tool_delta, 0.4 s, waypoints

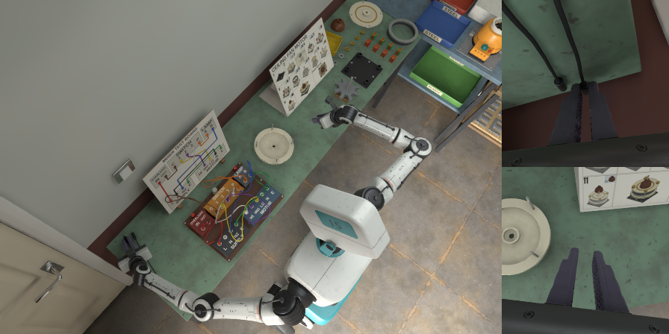R 381 1634 933, -29 87 41, 81 0 58, 20. L -460 1794 392, -44 62 65, -84 -3 -54, 11. Base. Camera 1825, 4 92 39, 100 -5 0

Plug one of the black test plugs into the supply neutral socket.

R500500500501499499500 L431485434496507546489 B500500500
